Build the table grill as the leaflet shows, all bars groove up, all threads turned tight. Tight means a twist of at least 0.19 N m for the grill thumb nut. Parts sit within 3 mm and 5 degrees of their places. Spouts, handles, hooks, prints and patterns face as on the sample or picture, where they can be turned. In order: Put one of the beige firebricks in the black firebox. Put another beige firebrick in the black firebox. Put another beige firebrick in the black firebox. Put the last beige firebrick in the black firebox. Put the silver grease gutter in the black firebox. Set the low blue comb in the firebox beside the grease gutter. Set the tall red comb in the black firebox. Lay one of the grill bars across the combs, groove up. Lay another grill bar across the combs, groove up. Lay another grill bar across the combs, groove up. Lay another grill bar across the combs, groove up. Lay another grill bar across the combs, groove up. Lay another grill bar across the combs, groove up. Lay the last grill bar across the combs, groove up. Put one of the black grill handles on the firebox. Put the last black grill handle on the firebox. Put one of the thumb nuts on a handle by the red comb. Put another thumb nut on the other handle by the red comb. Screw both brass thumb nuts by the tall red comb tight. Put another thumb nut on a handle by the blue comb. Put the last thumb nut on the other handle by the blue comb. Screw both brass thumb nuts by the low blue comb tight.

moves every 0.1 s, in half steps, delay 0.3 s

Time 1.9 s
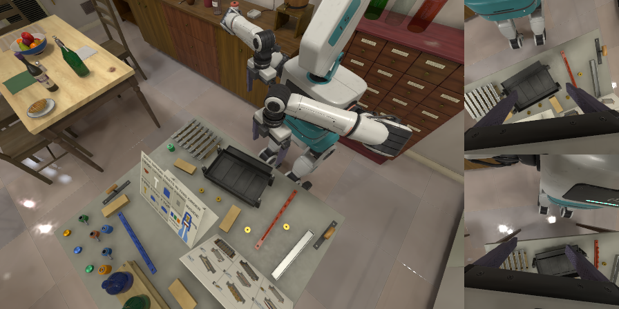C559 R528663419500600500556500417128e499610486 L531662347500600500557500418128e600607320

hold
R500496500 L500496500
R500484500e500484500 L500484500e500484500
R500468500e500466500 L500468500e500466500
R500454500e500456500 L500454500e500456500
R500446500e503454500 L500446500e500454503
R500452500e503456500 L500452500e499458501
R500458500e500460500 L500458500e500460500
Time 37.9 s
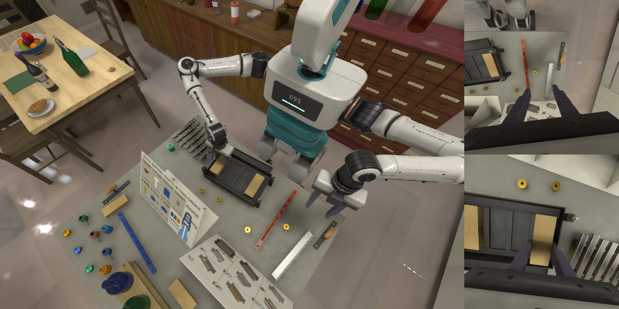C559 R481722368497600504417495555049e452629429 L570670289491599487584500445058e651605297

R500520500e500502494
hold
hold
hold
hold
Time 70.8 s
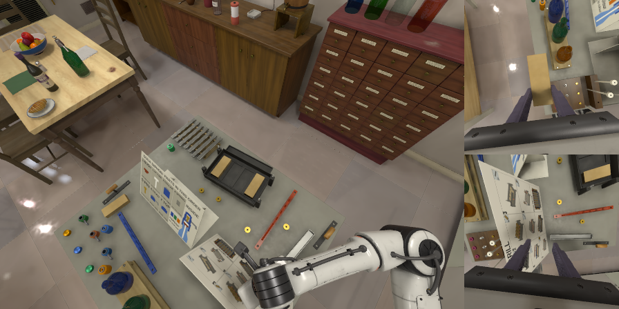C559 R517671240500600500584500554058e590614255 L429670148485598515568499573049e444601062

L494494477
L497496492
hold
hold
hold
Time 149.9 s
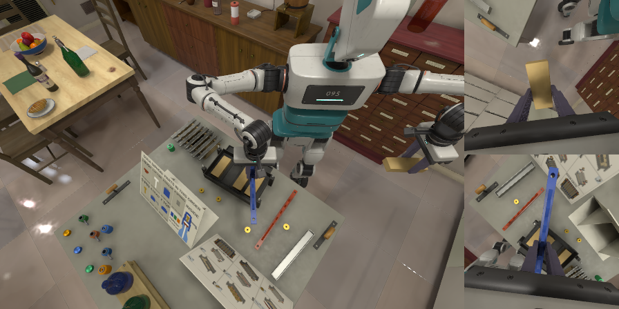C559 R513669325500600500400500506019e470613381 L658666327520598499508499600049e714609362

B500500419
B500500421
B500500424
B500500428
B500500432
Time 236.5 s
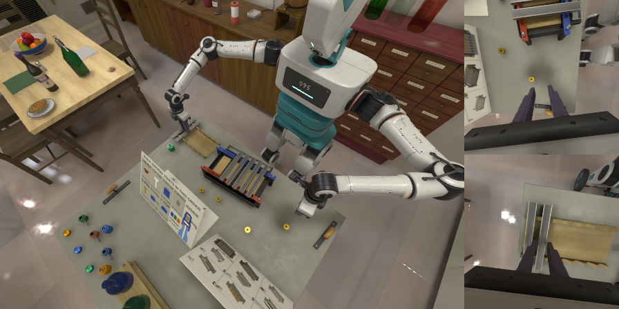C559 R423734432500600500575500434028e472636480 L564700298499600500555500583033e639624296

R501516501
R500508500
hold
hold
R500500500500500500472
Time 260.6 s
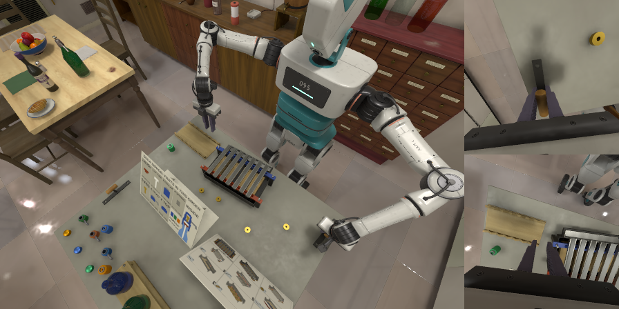C559 R467697403497600495583499445027e473619481 L599737282514598514431500573021e650636298

L420460560500492500500
L422458559500492500500
L422458559501492501500e439482496
L422458559501492501500e436480498
L422458559500492500500e434482501
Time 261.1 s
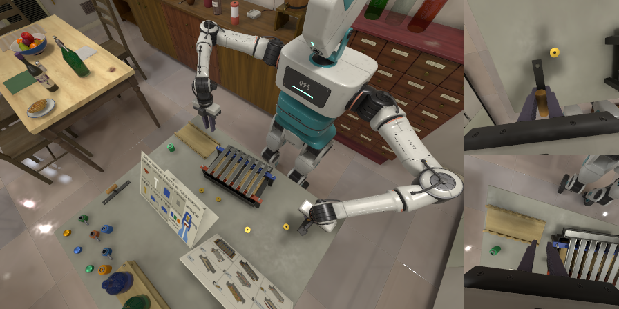C559 R467697403497600495583499445027e473619480 L579725296514598515426501567021e639632295

L422458559500492500500e431484504
L422458559501492501500e430484509
L422460559501492501500e428484513
L423462557500492500500e423482519
L426472554500492500500
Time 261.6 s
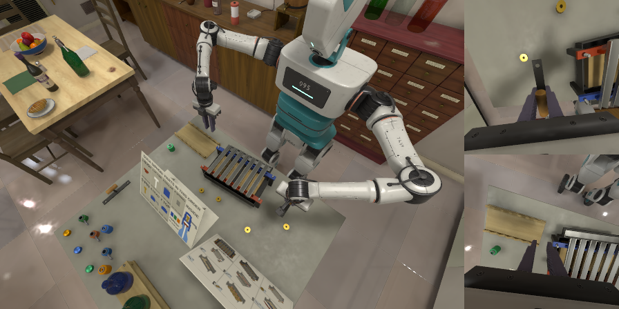C559 R467697403497600495583499445027e473619480 L557714312513598516421500562021e621627295

L436490549500494500500
L460514531501496501500
L484528512
L497522500
hold
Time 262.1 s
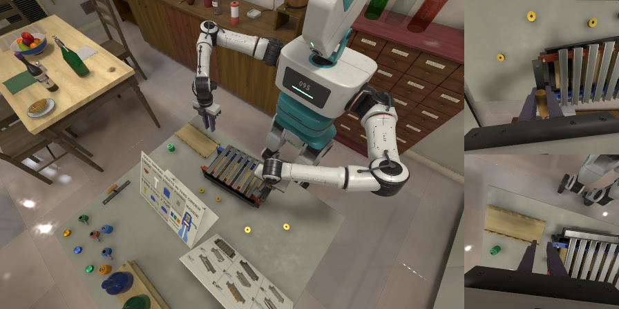C559 R467697403497600495583499445027e473619480 L537706327512598517417501556021e601624300

hold
hold
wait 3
L500500500
L500506497
L498510496
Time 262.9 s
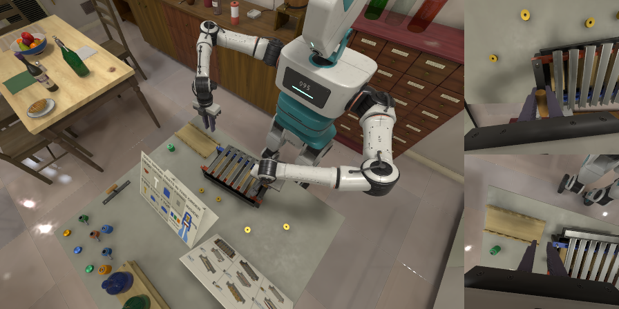C559 R467697403498600495583499445027e473619481 L535710329511598518417500555021e599627301

L500510497
L500508500
L500510500
L500510500
L500510500
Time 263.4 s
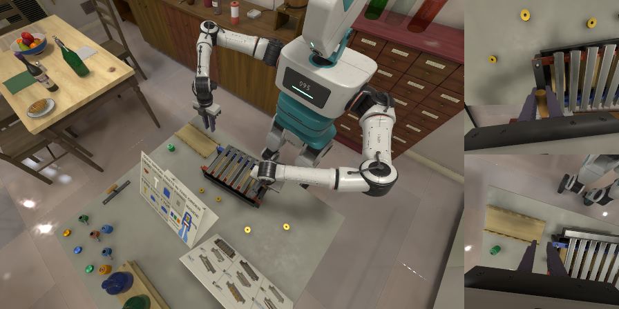C559 R467697403498600495583499445027e473619481 L535712328511598518417500555021e598628301

L500510500
L500510500
L500510500
L500510500
L500510500
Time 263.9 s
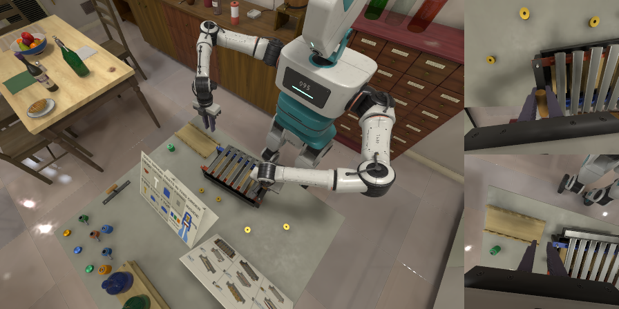C559 R467697403498600495583499445027e473619481 L535716328512598518417500555021e598629301

L500510500
L500506500
hold
hold
L500500500
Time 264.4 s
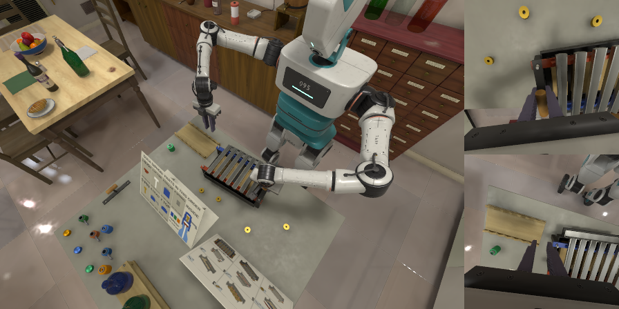C559 R467697403497600495583499445027e473619481 L535718328511598517417500555021e598631301

hold
hold
hold
L500498500
hold
hold
hold
L500500500500500500512
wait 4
R500486500 L500486500
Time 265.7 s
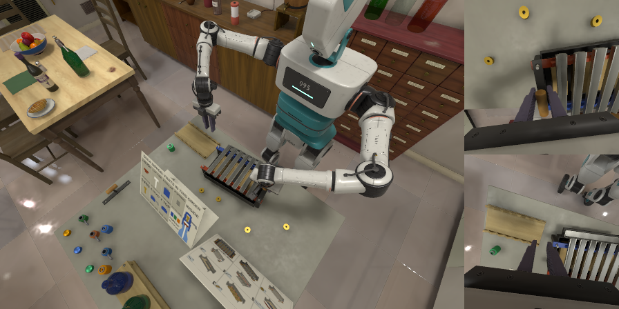C559 R467697403497600495583499445027e473619481 L535718328511598517417500555033e598631301

R500468500 L500468500
R500442500 L500448500
R501424501 L500434500
R501416501 L504426498
R501416501e508468500 L508426494
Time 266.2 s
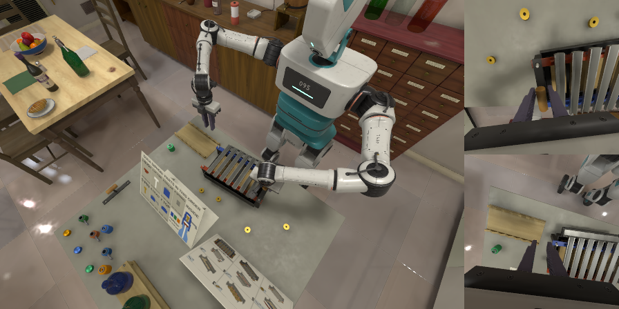C559 R467692403498600495583499445027e473618481 L535713328511598518417500555033e598629301

R500432500 L523430478
R500452500 L542434460
R501474499 L556440448
L563442441
L565444441
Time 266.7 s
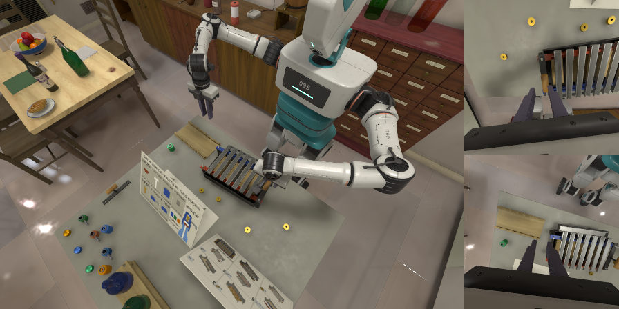C559 R467672403498600495583499445027e475612481 L538694325511598517417500555033e603620300

L565444441
L563446441e559478500
L560448444e552482502
L548458454
L533470467
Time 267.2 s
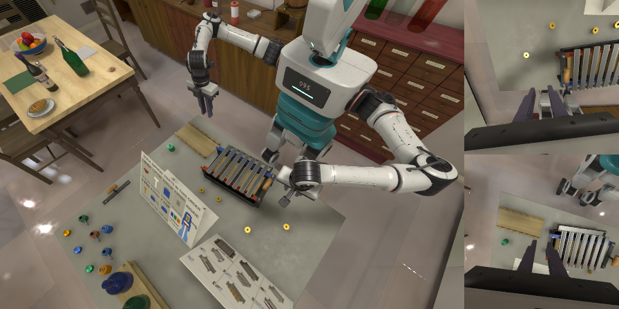C559 R468670403498600495583499445027e475611481 L556678309511598518417499555033e622616297

L518484484
L507496495
L501500499499500499500
hold
hold
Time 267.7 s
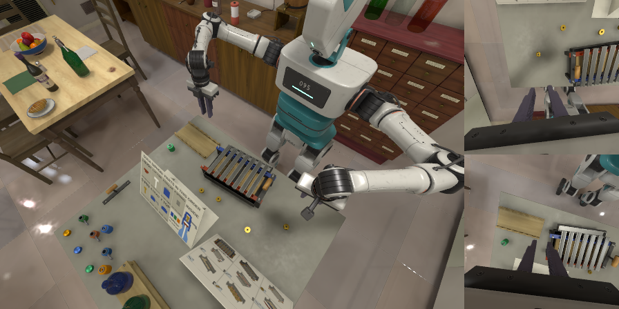C559 R468670403498600495583499445027e475611481 L565670300511598518417499555033e631613297

B493500492
B480500477
R500498506 L500498506 B464501459
R502496510499500502500 L501496508 B452502446
B446503440
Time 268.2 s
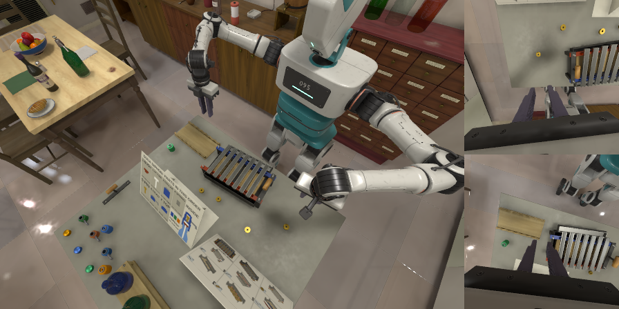C559 R468670406498600495582499443027e476610482 L564670301512598517417500556033e631613298

B448503441
B456503450
B470501465
B486500483
R496504495 B498500493
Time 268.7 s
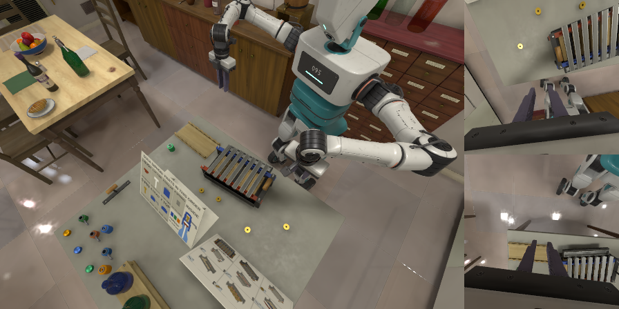C559 R488670449496600495569499428027e509611520 L561669327515598514431500572033e625613308

R496504494 L498504495 B502501491
B502500482
R501498503 L502498501 B500500472
L498498504 B500500463
R499500502 B500500455
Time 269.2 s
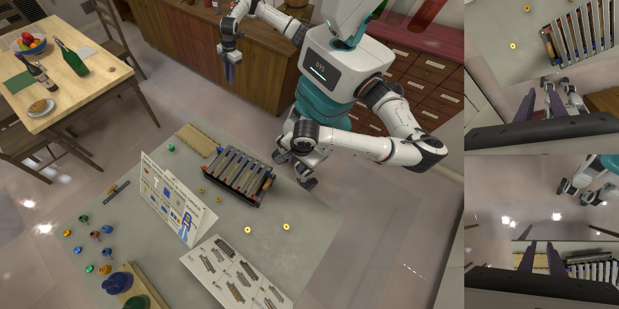C559 R494670459496600496564500423027e523611532 L558670333516598513436500576033e622613312

B500500448
B499500441
R501500503 L499498502 B499500435
B500500431
B500500427
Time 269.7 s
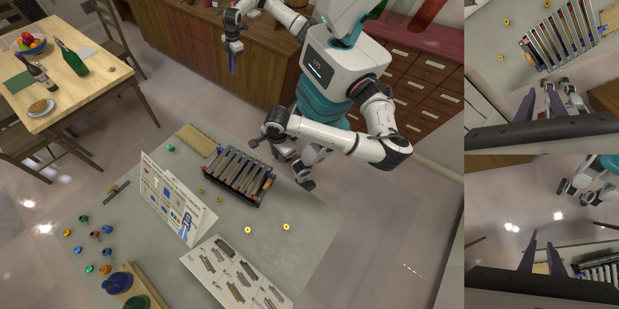C559 R498670481495600497551500414027e537611545 L541670345518598510449500586033e602613314

R500500500 B500500423
B500500420
L500500502 B500500419
B500500418
B500500418
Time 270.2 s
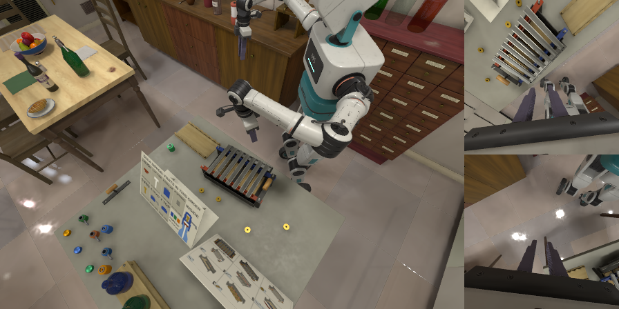C559 R513670514494600498526500403027e567611565 L517670372520598505474500597033e568613324

B500500420
B500500423
B500500426
B500500430
B500500435
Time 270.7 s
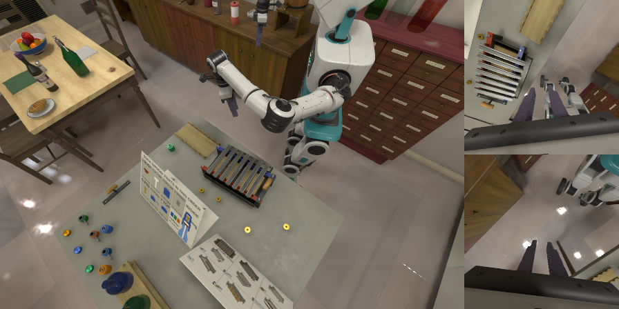C559 R540670545494600500495499400027e607611577 L500670408521598499505500600033e534613347

B500500441
L501500497 B500500448
B500500455
R499500498 B500500463
B500500471
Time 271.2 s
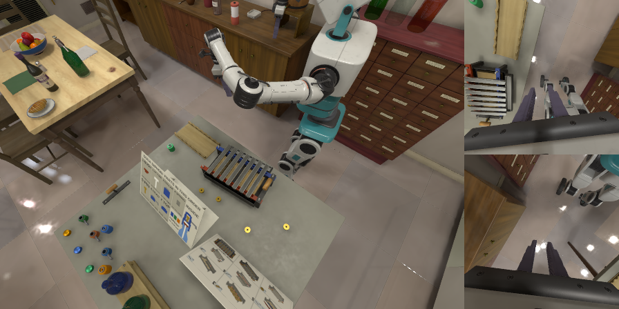C559 R567670562494600501470499404027e642611577 L495670440520598493530500595033e512613374

R497500500 L499500498 B500500480
B500500489
B502500496
R499500498 B507500498
B515500497
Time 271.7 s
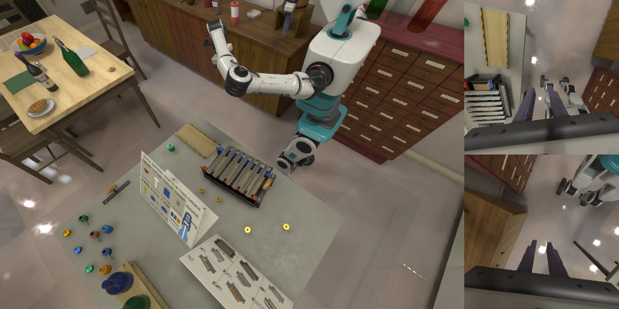C559 R581670568494600502460499409027e659611573 L496670455519598491540500591033e504613389

L498502501 B525500496
B534500494
B541499492
B548499491
B555500490
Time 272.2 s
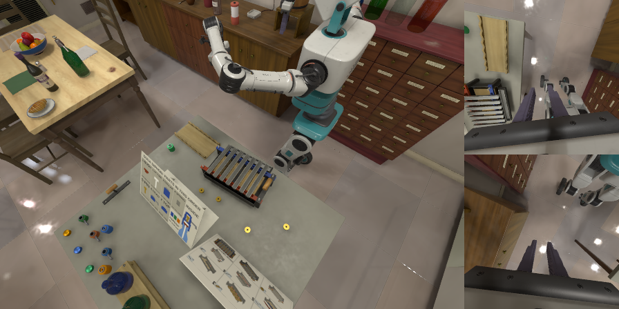C559 R576670573494600502458500409027e656611577 L490670461519598491542500591033e499613394

B560500488
B564499488
B567499488
B569499487
B569499486
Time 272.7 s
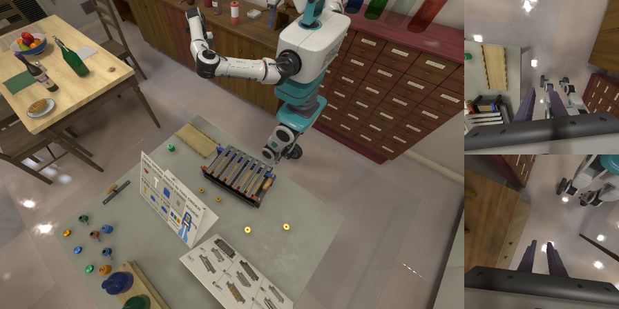C559 R559670593495600502455500411027e639611592 L468670484518598491545500589033e476613415

B568499487
B566499488
B563499488
B559500489
B554500490
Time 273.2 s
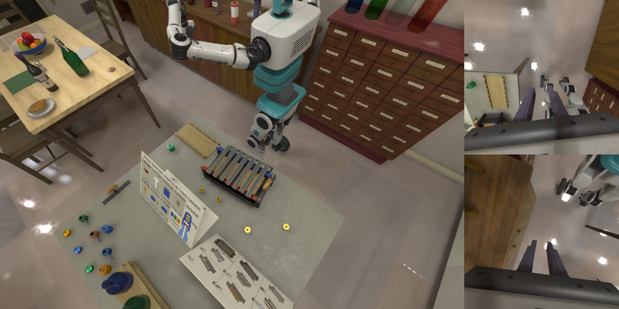C559 R537670620495600502451500413027e618611615 L441670516518598490549500587033e446613447

B547500491
B540499492
B532499494
B523500496
B514500497
